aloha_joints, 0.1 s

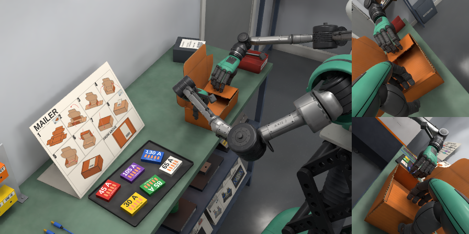R joints 59 17 -66 40 124 -68 -100, 542 -17 948, 3 42 -91, -14 90 41, 52, tips 15 11 125, 21 77 125, 4 78 126, -12 78 122, -28 80 109. L joints 42 40 -42 78 87 -73 -63, 508 191 964, 3 -2 -100, -18 98 -2, 31, tips 15 -24 124, 22 -70 125, 4 -70 125, -13 -71 121, -28 -73 109. Torso joints 392. Base. Camera -252 1230 2043, 49 -58 -65, -77 -64 -1
[0.742, 0.706, -0.726, 1.356, 1.511, -1.273, -1.106, 0.33, 0.015, -0.024, 0.124, 0.022, -0.070, 0.125, 0.004, -0.070, 0.125, -0.013, -0.071, 0.121, -0.028, -0.073, 0.109, 1.034, 0.288, -1.145, 0.704, 2.162, -1.195, -1.748, 0.54, 0.015, 0.011, 0.125, 0.021, 0.077, 0.125, 0.004, 0.078, 0.126, -0.012, 0.078, 0.122, -0.028, 0.080, 0.109, 0.392, 0.000, 0.000, 0.000]

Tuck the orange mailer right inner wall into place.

[0.746, 0.686, -0.747, 1.312, 1.490, -1.276, -1.116, 0.41, 0.015, -0.024, 0.124, 0.021, -0.070, 0.125, 0.003, -0.085, 0.131, -0.013, -0.071, 0.121, -0.028, -0.073, 0.109, 1.110, 0.222, -1.228, 0.616, 2.066, -1.228, -1.673, 0.49, 0.015, 0.012, 0.125, 0.021, 0.073, 0.125, 0.004, 0.074, 0.125, -0.012, 0.073, 0.122, -0.028, 0.075, 0.109, 0.391, 0.000, 0.000, 0.000]
